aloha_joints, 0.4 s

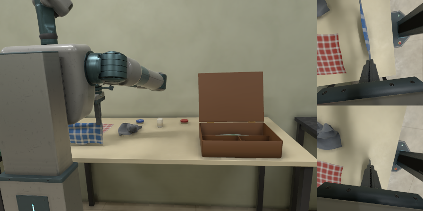R joints 74 19 -85 128 -102 98 17, 405 -19 147, 0 1 -100, -100 -1 0, 2. L joints 94 48 -109 140 -100 77 2, 402 208 147, 0 -1 -100, -100 0 0, 2. Torso joints 757. Base. Camera -842 -544 535, 96 14 -23, 13 -99 -4
[1.649, 0.842, -1.906, 2.439, -1.753, 1.340, 0.041, 0.02, 1.296, 0.338, -1.484, 2.242, -1.786, 1.714, 0.296, 0.02, 0.757, 0.000, 0.000, 0.000]

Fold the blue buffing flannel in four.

[1.618, 0.821, -1.903, 2.274, -1.657, 1.316, -0.110, 0.02, 1.270, 0.365, -1.474, 2.100, -1.747, 1.667, 0.134, 0.02, 0.757, 0.000, 0.000, 0.000]
